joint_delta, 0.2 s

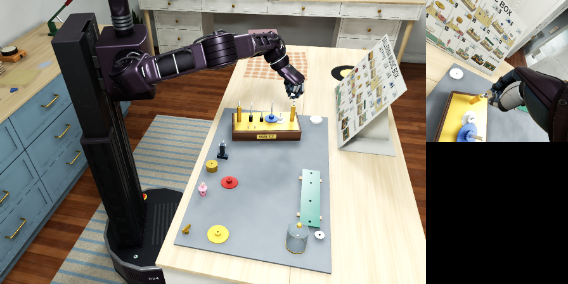R joints 114 21 -122 85 76 -73 99, 618 -118 1052, 0 0 -100, 84 -54 0, 5, tips 12 28 104, 20 46 106, 5 46 105, -9 36 47, -18 35 43. Torso joints 683. Base. Camera 302 -1131 1704, 2 77 -64, 100 -6 -5

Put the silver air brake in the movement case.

R528462457514548465607495t502514495i497491496m500495498r500499500l501499501 B500500500
